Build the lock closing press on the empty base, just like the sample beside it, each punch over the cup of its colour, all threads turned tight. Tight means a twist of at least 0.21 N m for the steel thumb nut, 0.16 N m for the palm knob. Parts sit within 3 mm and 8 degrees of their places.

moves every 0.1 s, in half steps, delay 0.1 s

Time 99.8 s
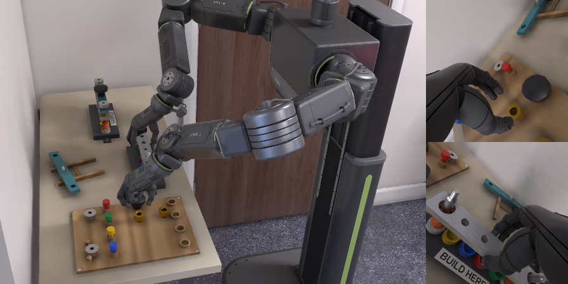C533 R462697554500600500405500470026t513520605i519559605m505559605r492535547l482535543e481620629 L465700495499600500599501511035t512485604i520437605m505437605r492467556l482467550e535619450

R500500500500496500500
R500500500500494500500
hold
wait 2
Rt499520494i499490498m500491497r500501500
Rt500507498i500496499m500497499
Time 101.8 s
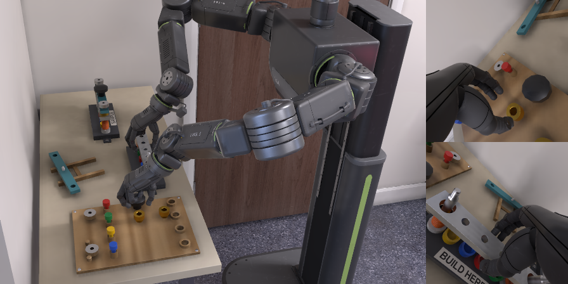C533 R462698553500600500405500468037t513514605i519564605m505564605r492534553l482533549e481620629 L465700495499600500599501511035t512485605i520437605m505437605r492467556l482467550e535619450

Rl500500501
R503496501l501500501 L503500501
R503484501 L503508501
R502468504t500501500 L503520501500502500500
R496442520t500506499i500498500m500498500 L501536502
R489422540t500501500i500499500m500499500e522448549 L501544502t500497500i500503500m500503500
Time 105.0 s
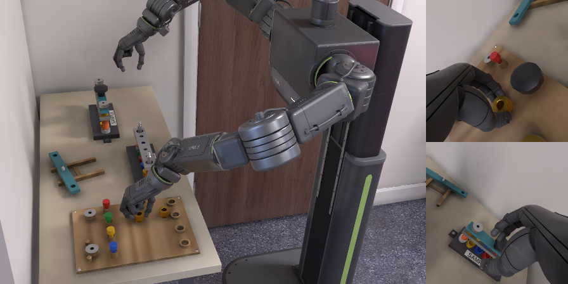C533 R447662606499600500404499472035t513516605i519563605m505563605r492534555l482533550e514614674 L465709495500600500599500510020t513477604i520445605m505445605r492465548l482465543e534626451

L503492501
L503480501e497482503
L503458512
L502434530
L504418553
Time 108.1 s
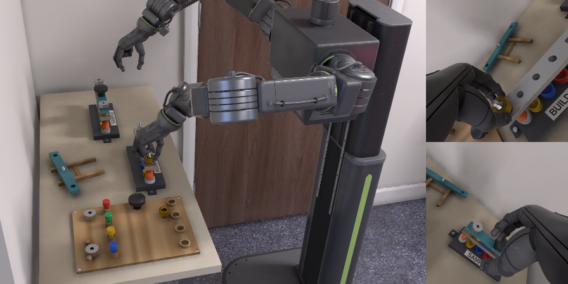C533 R447662606499600500404499472035t513516605i519563605m505563605r492534555l482533550e514614674 L467693534500600500600500509020t513478605i520446605m505445605r491464547l482465543e517617472

Lt501485496i499507499m500507498
Lt501484495i499507498m500507497
hold
Lt501488497i499506498m500506498
L502502499t500496500i500502500m500502500
L502500499t500501500i500499500m500499500
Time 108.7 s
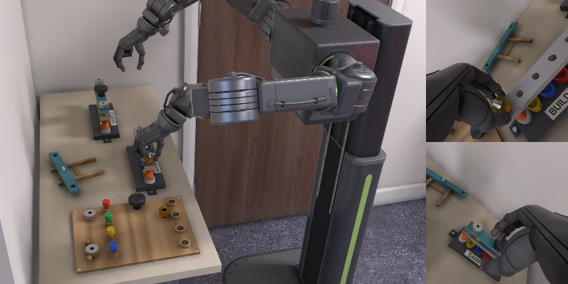C533 R447662606499600500404499472035t513516605i519563605m505563605r492534555l482533550e514614674 L468693534500600500600500509019t513477604i520445605m505445605r491464547l482465543e517617472

Lt500501500i500499500m500499500
Lt500501500i500498500m500498500
Lt500502500i500497500m500497500
Lt500504500i500495500m500495500r500501501l500500501
Lr500500503
Lt500501500r500501504l500502504
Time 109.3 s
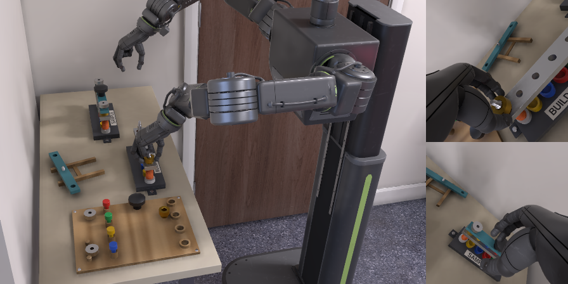C533 R447662606499600500404499472035t513516605i519563605m505563605r492534555l482533550e514614674 L468694534500600500600500509028t512481605i520441605m505441605r491464547l482465543e517617472

Ll500501503
L504496498r500502504l501501504
Lr500501504l501501503
Lr500501503
L502496499r500500502
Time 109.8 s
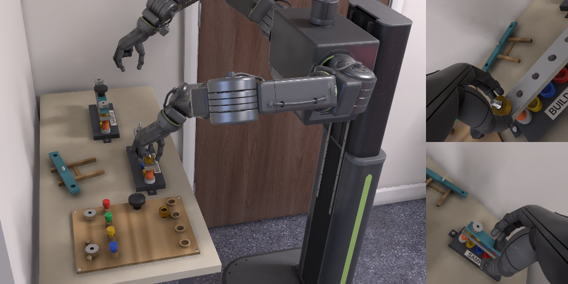C533 R447662606499600500404499472035t513516605i519563605m505563605r492534555l482533550e514614674 L468693534500600500600500509031t512483605i520439605m505439605r492466553l482467548e517617472

L502486499l500500501e500484504
L503476497l500500501e503480501
L507470486500494500500
L514472472500488500500t500502500i500498500m500498500
L520480456500478500500
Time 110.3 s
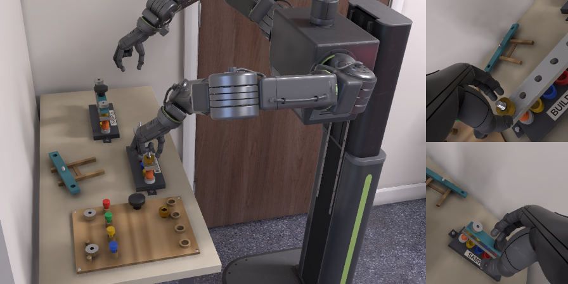C533 R447662606499600500404499472035t513516605i519563605m505563605r492534555l482533550e514614674 L468690533500600500599500510031t512483605i520439605m505439605r492466555l482467550e518614471

L523490444500468500500
L525502438500460500500e516496477
L527508438500456500500e511492486
L527512438500454500500e508482494
L526514436498454501500e506476499
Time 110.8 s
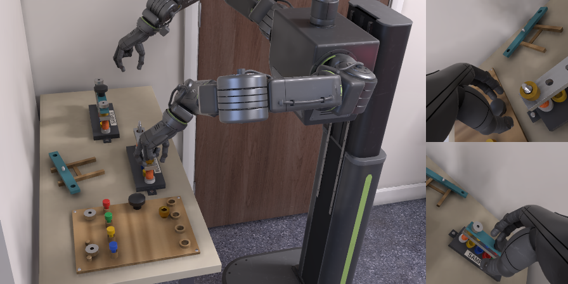C533 R447662606499600500404499472035t513516605i519563605m505563605r492534555l482533550e514614674 L472689522500600500595500533035t512484605i520437605m505437606r492466555l482467550e522612466

L526516436498454501500e505474502
L527520438500454500500e504474505
L527522438500454500500e502476505
L526524440499456498500e500480509
L524528446497462499500e496488511
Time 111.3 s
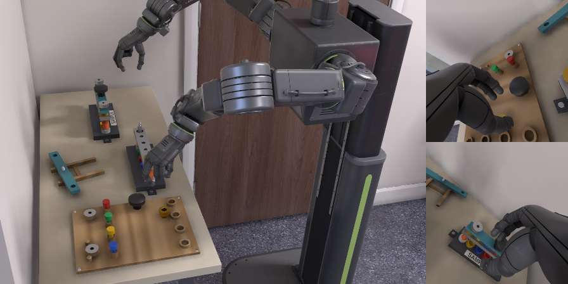C533 R447662606499600500404499472035t513516605i519563605m505563605r492534555l482533550e514614674 L477693509499600500578500562035t512484605i520437605m505437606r492466555l482467550e523607466

L521530453497468499500e494502507
L514530467500480500500e495514502
L509528481500488500500e494516501
L505518491
hold
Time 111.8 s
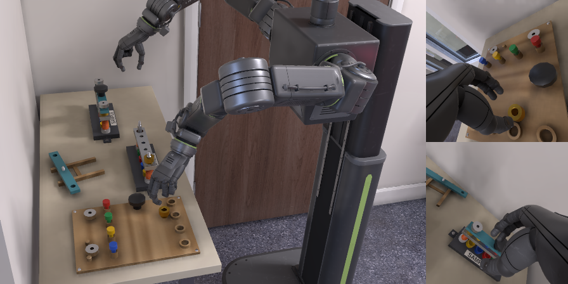C533 R447662606499600500404499472035t513516605i519563605m505563605r492534555l482533550e514614674 L480699500500600500563500577035t512484605i520437605m505437606r492466555l482467550e522607467

hold
hold
L502510499
L502522499
L502538499
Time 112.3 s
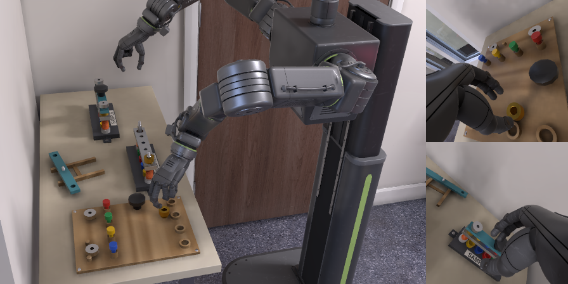C533 R447662606499600500404499472035t513516605i519563605m505563605r492534555l482533550e514614674 L480701500500600500563500578035t512484605i520437605m505437606r492466555l482467550e522608467

L502546499500502500500t500496500i500503500m500503500
L502542499t500494500i500505500m500505500
L502530499t500494500i500505500m500505500
Lt500495500i500505500m500506500
L504506498t500495500i500505500m500506500
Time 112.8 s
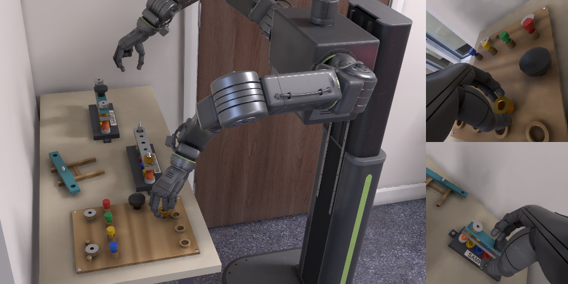C533 R447662606499600500404499472035t513516605i519563605m505563605r492534555l482533550e514614674 L480709500500600499563500577024t512479605i520442605m505442606r492466555l482467550e520614468

Lt500500499i500505500m500501500
Lt501495498i500502499m500502498
Lt501488497i499503499m500504498r500500498l500499498
L502498499t502485497i499504499m500505498l501500498
L502486499t501487497i499505499r500500497l501500498
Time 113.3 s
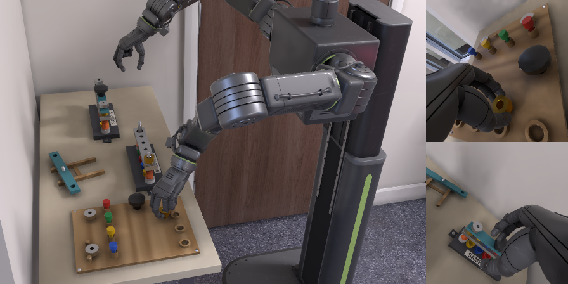C533 R447662606499600500404499472035t513516605i519563605m505563605r492534555l482533550e514614674 L480710500500600499563500577020t513477604i520444605m505444605r492466554l482467549e520615468

L501470502i499507498m500507498l501500498e504476500
L497440512500504500500r500500498e509456500
L493416527500512500500t501488497r500500498l500500498e511440506
L483402556500524500500t501486496i499507498r500500498l500500498e507436516
L476406579500534500500m500507497r500500498e499438533
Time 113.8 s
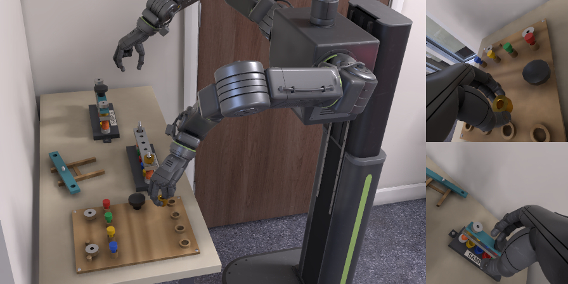C533 R447662606499600500404499472035t513516605i519563605m505563605r492534555l482533550e514614674 L479699502500600499566500575020t513477604i520444605m505444605r492466551l482467546e521609468

L469416602500542500500r500500498l500499498e490450546
L465428612502544499500r500499498e483462556
L462440620502544499500e479474560
L461450623503544501500e477482565
L460458625501546502500e476490568
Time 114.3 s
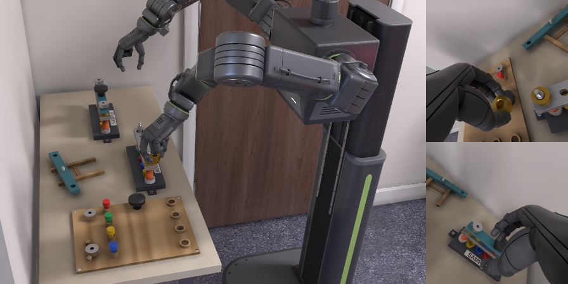C533 R447662606499600500404499472035t513516605i519563605m505563605r492534555l482533550e514614674 L472683525501600499585500552019t513477604i520444605m505445605r492465548l482466544e519598478

L460464625501546502500r500499499l500499499e475498571
L459470628501546502500e474506573
L459478628503544501500
L458486631503544501500e469546567
L460498625503542501500e465576555
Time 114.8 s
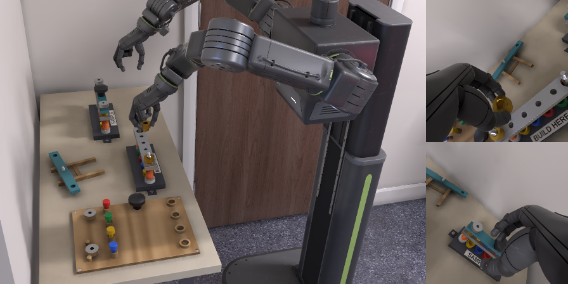C533 R447662606499600500404499472035t513516605i519563605m505563605r492534555l482533550e514614674 L463676552500600499598500521019t513477604i520444605m505445605r492464547l482465543e514597493

L464512610501534502500e467596548
L473528587501524502500e472598545
L483534554e482582532
L493532527e489564516
L499522507e494538507
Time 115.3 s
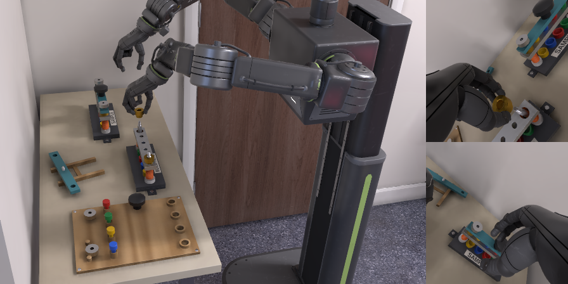C533 R447662606499600500404499472035t513516605i519563605m505563605r492534555l482533550e514614674 L457680573501600499600499501019t513477604i520444605m505445605r492464547l482465543e508614504

hold
hold
hold
hold
L504512498e499520498
L505526496e498544495
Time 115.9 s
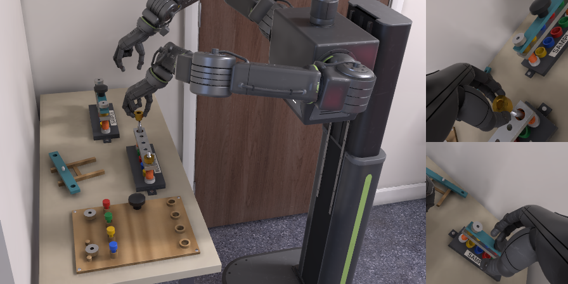C533 R447662606499600500404499472035t513516605i519563605m505563605r492534555l482533550e514614674 L457682573500600500600500501019t513477604i520444605m505445605r492464547l482465543e507618505

Re497500497 L505548496e499572492
L503558497e502584490
L504554498e504576498
L504538498e504554500
L504518498e503528501
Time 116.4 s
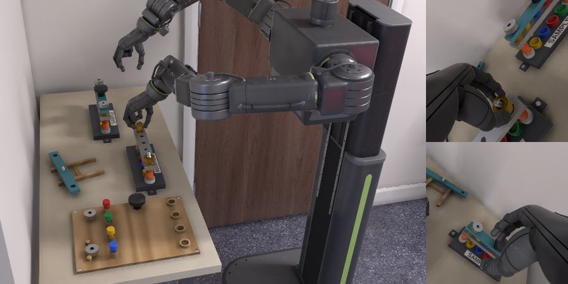C533 R447662606499600500404499472035t513516605i519563605m505563605r492534555l482533550e514614674 L457692573500600500600500501019t513477604i520444605m505445605r492464547l482465543e507631503

hold
hold
hold
hold
hold
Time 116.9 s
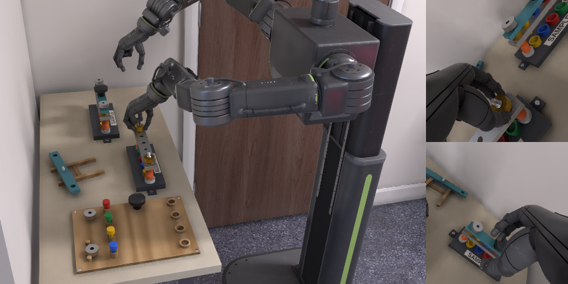C533 R447662606499600500404499472035t513516605i519563605m505563605r492534555l482533550e514614674 L457693573500600500600500501019t513476604i520444605m505445605r492464547l482465543e508635503

L504502498t501489497i499506499m500504499
L504500498t500496500i500502500m500502500e502512499
Lt500501500i500499500m500499500
Lt500501500i500499500
Lt500502500i500498500m500498500
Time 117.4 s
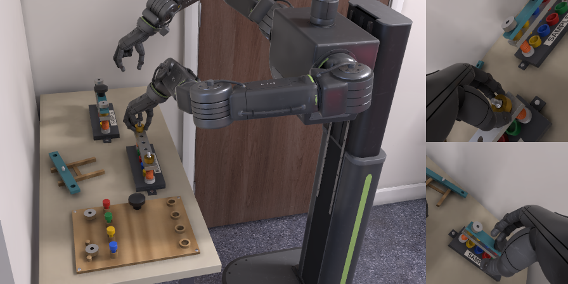C533 R447662606499600500404499472035t513516605i519563605m505563605r492534555l482533550e514614674 L457694573500600500600500501022t513478605i521443605m505443605r492464547l482465543e508636503

Lt500502500i500498500m500498500
Lt500503500i500497500m500497500
L502496499i500498500
Lt500502500r500500501l500500501
L502490499r500501504l501502502
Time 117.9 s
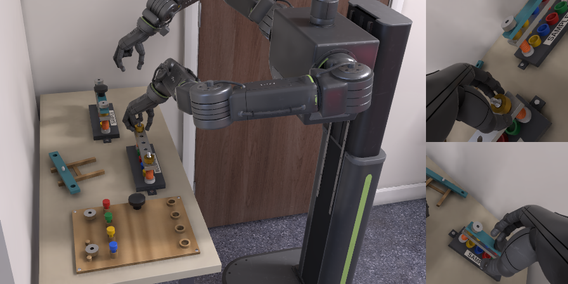C533 R447662606499600500404499472035t513516605i519563605m505563605r492534555l482533550e514614674 L457694573500600500600500501028t512481605i521440605m505440605r492464547l482465543e508636503

L502480499t500498500i499501500r500502507l500502504
L502472499t500494500i499506500m501504500r500501507l500502506
L500470500502500499500
L500476500t500495500i500506500m500504500
Lt500496500i500504500m500504500
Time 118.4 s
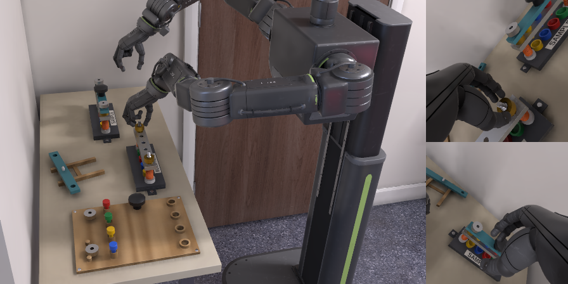C533 R447662606499600500404499472035t513516605i519563605m505563605r492534555l482533550e514614674 L457689573500600500600500501020t512476605i520445605m506443605r492466556l482468549e508634502

Li500503500m500504500
Lt500497499i500502499m500501500
L504502498t501492498i499505499m500503499r500500498l501499499
L504508498t500499500i501500500m500502500r500501500l501500501
L504514498t500502501i500499501
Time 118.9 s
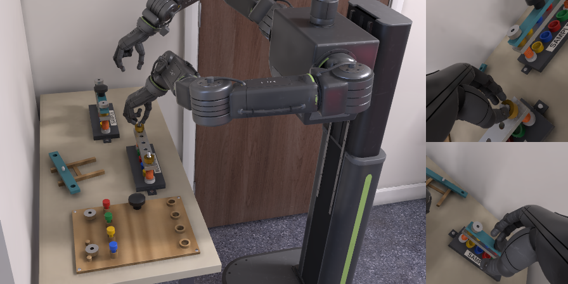C533 R447662606499600500404499472035t513516605i519563605m505563605r492534555l482533550e514614674 L457689573500600500600500501008t513470604i519450605m505448604r492466555l482467549e508634502

L501518497m500500501r500500501l500500501
L502518499i500499500
L504522498t500501500
L504526498e503528503
L502528499e505534502
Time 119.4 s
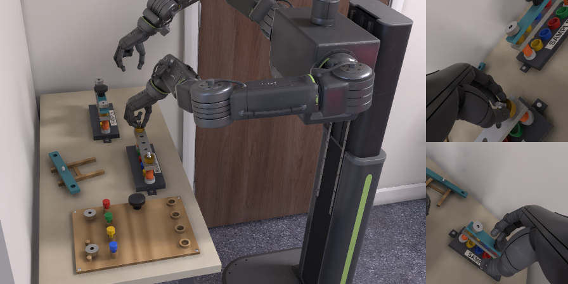C533 R447661606499600500404499472035t513516605i519563605m505563605r492534555l482533550e514614674 L457691573500600500600500501010t513473605i520449605m505450604r492466556l482467550e508635503

L502530499m500498501e504534505
L502530499i500498501m500498502e504526505
L504528498m500497502e503520503
Lm500497503
Li501497501m500496503
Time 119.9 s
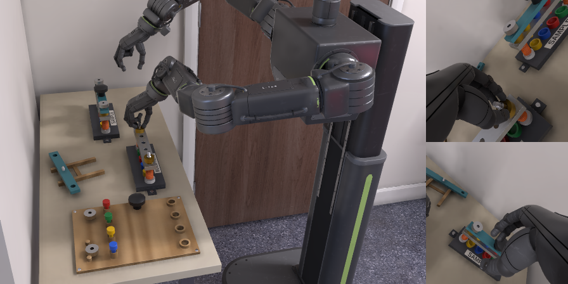C533 R448661606499600500404499472035t513516605i519563605m505563605r492534555l482533550e514614674 L457692573499600501600501501011t512473604i520450605m505450604r492466556l482467550e508639503

hold
Lm500496504
Lt501502500i501495501m500494504
L503518497t501504500i501493501m501492504
L503504497i500493501m501490505
L503484497t501505501i499499500
L503460497i499503499m500491505
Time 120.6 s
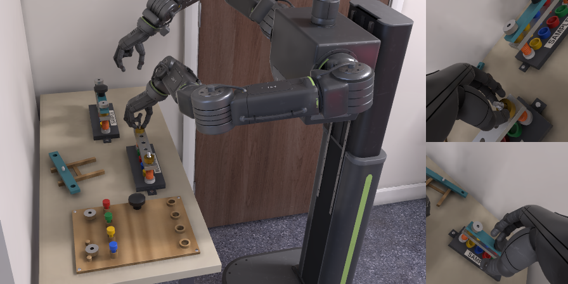C533 R447662606499600500404499472035t513516605i519563605m505563605r492534555l482533550e514614674 L456692573500600500600500501016t513474604i520443606m505449604r492466556l482467550e508639503

L507444486t500499500m500498501
L515444469500498500500t500491498i500505499m499508496r500500499l500500499e499458468
L523456439500496500500t501486496i499507498m500511495r500500497l500500498e504446441
L529470408500494500500t500501500i500499500m500502499r499500500l501500500e512424418
L534480384500492500500t500499500i500499500m500501500r499500500l501500500e523412404
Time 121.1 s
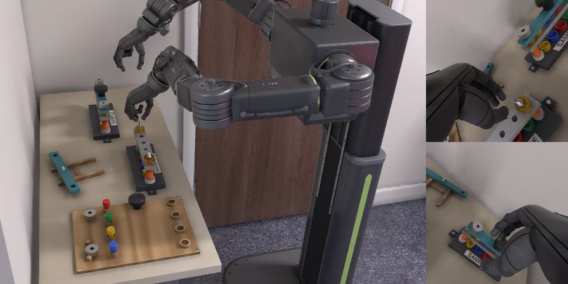C533 R447661606499600500404499472035t513516605i519563605m505563605r492534555l482533550e514615674 L458683567500600500600500502004t514468602i519450604m505451604r492466554l482467549e508633497

L539492371500492500500t499505502i501499501m500497501r500500501l500500501e534400404
L539500371499492498500t500500501m500501500e541412410
L539508377499492498500t500494498i500504499m500504499r500500498l500500499e545440414
L534518399499492498500t500499500i499500500m500500501r500500501l500500501e538478428
L526530425t500503501i500499501m500498501r500500501l500500501e529500448
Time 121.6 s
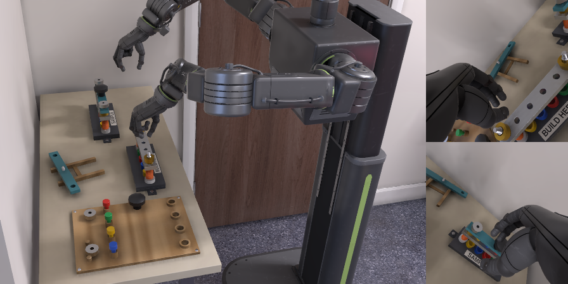C533 R447661606499600500404499472035t513516605i519563605m505563605r492534555l482533550e514614674 L465682541499600500600501508005t513468603i520450604m505452604r492466554l482467549e515615477

L514532454m500497501l500500501e516512471
L507532477
L504526494m500499500
L504522498
L504520498
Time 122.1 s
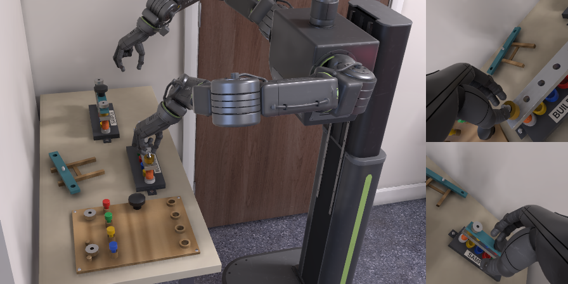C533 R447662606499600500404499472035t513516605i519563605m505563605r492534555l482533550e514615674 L467688534500600500600500510012t513473604i520448606m505449605r492466556l482467550e519616470

L504520498
L502520499
L502520499
L502524499
L502526499
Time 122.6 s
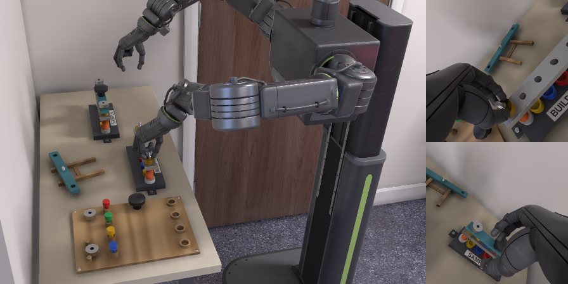C533 R447661606499600500404499472035t513516605i519563605m505563605r492534555l482533550e514615674 L468691534499600500600501510012t513473604i520449606m505449604r492466556l482467550e518619470

L501526497
L503526497t500499500i500499500m500499502
L503528497m500498502
Lm501498503
Lt500498500i500500499m500497502
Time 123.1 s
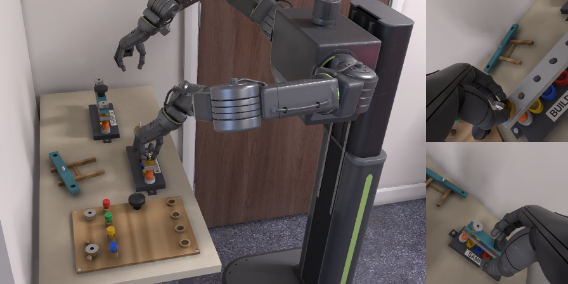C533 R448661606499600500404499472035t513516605i519563605m505563605r492534555l482533550e514614674 L467692534499600500600501509012t513474604i520449605m505449603r492466556l482467550e518620470

Lt501492498i500503499m500500501r500500499l500500499
Lt501487496i499506498m500503499r500500497l501500498
Lt501485495i499507498m500504499r500500498
L503516497t501488497i499506499m500503500
L503502497t501494499i500501500m500500501r500500501
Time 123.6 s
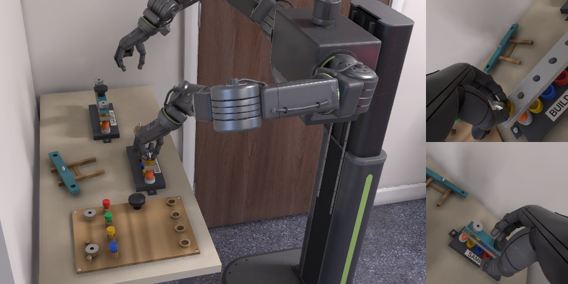C533 R448661606499600500404499472035t513516605i519563605m505563605r492534555l482533550e514615674 L468692534499600500600501510011t512473604i520449605m505450603r492466554l483467549e518620470

L501480497t500501500i500497500m500497502r500500502l500500501e501482502
L501458497t500504501i500496501m500496502e505468498
L498446486l500500501
R506496499500500500500 L492454467t500502500i500499500l500500501
L479478435500502500500t500505500i500496500m500495500
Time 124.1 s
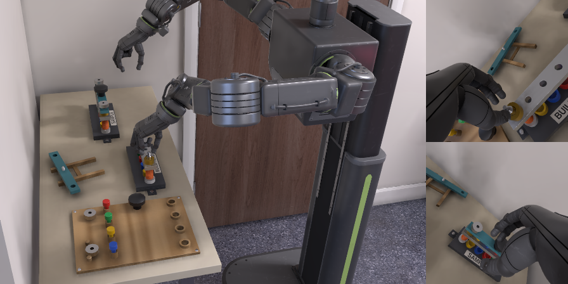C533 R447662606499600500404499472035t513516605i519563605m505563605r492534555l482533550e514615674 L467686533500600500600500510017t512476605i520446606m505446605r492466555l482467550e519616469

L463500403500504500500
L453518381500506500500e541512444
L449528372500508500500e541512449
L449534372500508500500
L450540373500508500500
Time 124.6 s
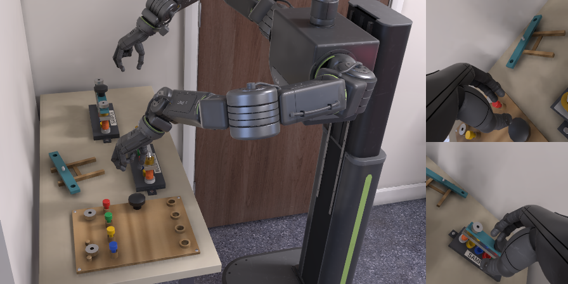C533 R447661606500600500404500472035t513516605i519563605m505563605r492534555l482533550e514614674 L458688511500600500600500506026t512480605i520442606m505441605r492466555l482467550e526616459

L454544383
L461546399501504502500
L472544427
L485538456
L495526480e494512505
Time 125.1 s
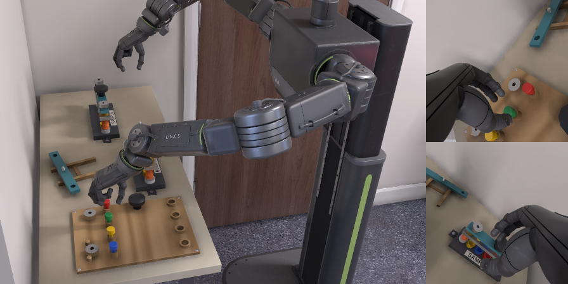C533 R447661606500600500404500472035t513516605i519563605m505563605r492534555l482533550e514614674 L449697490501600501600499502026t512480605i520442606m505441605r492466555l482467550e531622454

L501512493498500501500
L502502499
hold
hold
L503514501
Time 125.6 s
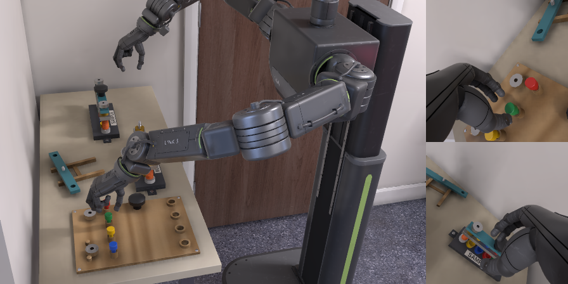C533 R447661606500600500404500472035t513516605i519563605m505563605r492534555l482533550e514614674 L448699488500600500600500502026t512480605i520442606m505441605r492466555l482467550e530623454

L503526501t500495500i500504500m500503500
L503532501t500493500i500507500m500505500
L501528502i500507500m500505500
L503518501t500495500i500507500m500505500
Lt500495500i500507500m500505500
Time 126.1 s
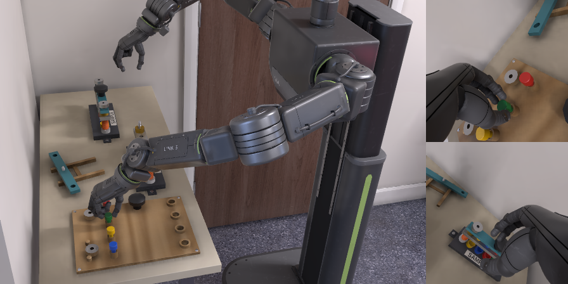C533 R447662606500600500404500472035t513516605i519563605m505563605r492534555l482533550e514614674 L448705489500600500600500502014t512474605i520448606m505446605r492466555l482467550e530626455

Lt500500499i500502499m500503500
Lt501493498i499504498m500502499
Lt501487495i498505497m500504497r500500498l500500498
L502496499t502483494i498507497m500506496
L502484499r500500497l501500498
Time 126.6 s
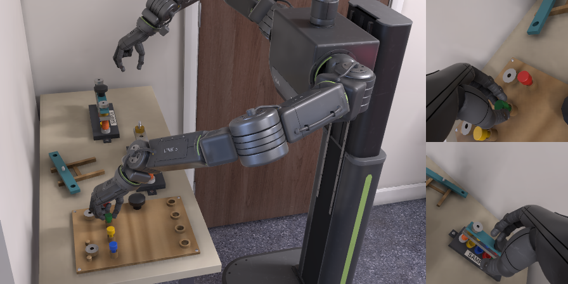C533 R447662606500600500404500472035t513516605i519563605m505563605r492534555l482533550e514614674 L448705489500600500600500502010t512472604i520451605m505448605r492466554l482467549e529626455

L502466499t502486495i499508497m500507497l501499498
L503444501r500500498
L504426509r500500498l500500498e505456498
Re496494495 L507422536500502500500
L511428569r500500498l500500498
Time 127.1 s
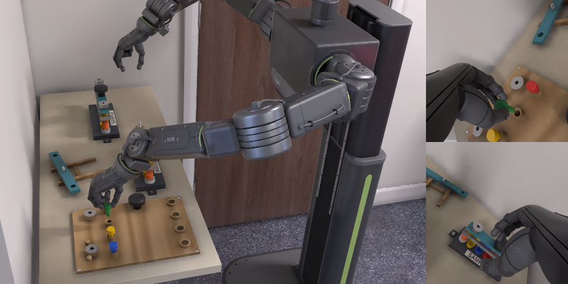C533 R447662606500600500404500472035t513516605i519563605m505563605r492534555l482533550e514614674 L448696490500600500600500502010t513472604i521451605m506447605r492466551l482467546e531622454

L515440603500504500500
L518452623500506500500r500500498l500499498
L519462636500506500500
L519470640500506500500e452482563
L522478641500506500500r500499499l500499499e449488571
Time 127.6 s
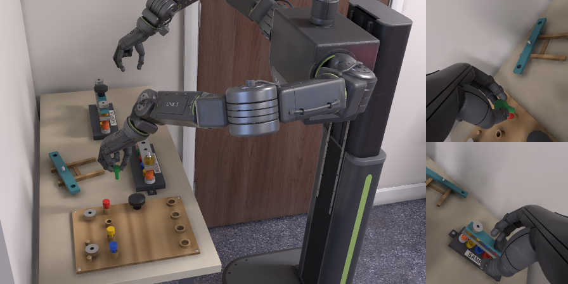C533 R447662606500600500404500472035t513516605i519563605m505563605r492534555l482533550e514614674 L451684513500600500600500499010t513472604i521451605m506447605r492466549l482466544e526615460

L522482641e448488580
L522486641502506499500e451492586
R504498498 L520488642503506501500
L521494640503506501500r499499499
L521498635501506502500
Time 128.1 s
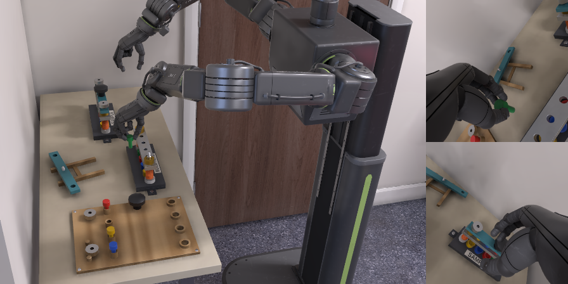C533 R447662606500600500404500472035t513516605i519563605m505563605r492534555l482533550e514614674 L455681543500600500600500495010t513472604i521451605m506447605r492466548l482465543e515612477

L518504619500504500500e467512594
L516510598e476510583
L512516565
L508518533
L505514511
